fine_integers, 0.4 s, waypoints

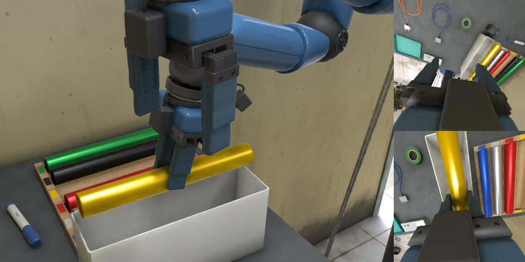R 529 -219 180, 24 -6 -97, -25 -97 0, 37. L 634 -71 375, 0 0 -100, 0 -100 0, 94. Camera 894 233 595, -59 -63 -50, -73 68 0
52910,-21878,18024,30617,-3822,3871,3714,63374,-7145,37541,-31413,-1,9,9400

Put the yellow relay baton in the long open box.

53219,-20918,17927,30653,-3800,3885,2613,63367,-7175,37540,-31415,0,4,9400
